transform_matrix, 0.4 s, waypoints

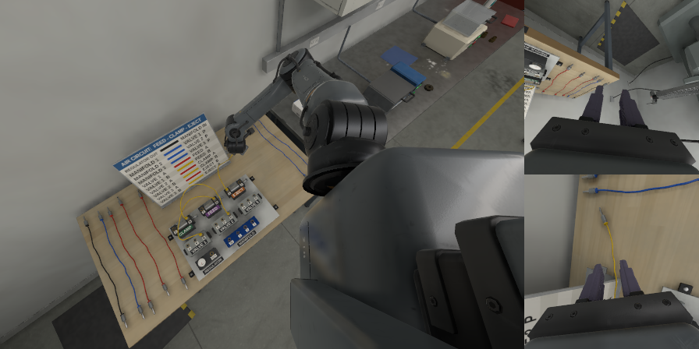R 312 -558 134, 12 -49 -86, -84 42 -35, 31. L 301 277 215, 68 -1 -73, 18 97 16, 31. Base. Head -87 67. Camera 163 -58 965, 2 -39 -92, -100 -5 0
right matrix: -0.532 -0.838 0.117 0.312 -0.764 0.416 -0.494 -0.558 0.365 -0.352 -0.862 0.134; gripper: 0.031
left matrix: -0.705 0.185 0.684 0.301 0.244 0.970 -0.010 0.277 -0.666 0.160 -0.729 0.215; gripper: 0.031
base: 0.000 0.000 0.000
head: -1.519 1.173

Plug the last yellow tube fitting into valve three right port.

right matrix: -0.157 -0.981 -0.110 0.314 -0.693 0.189 -0.696 -0.625 0.704 -0.033 -0.710 0.081
left matrix: -0.705 0.185 0.685 0.301 0.244 0.970 -0.010 0.277 -0.666 0.160 -0.729 0.215
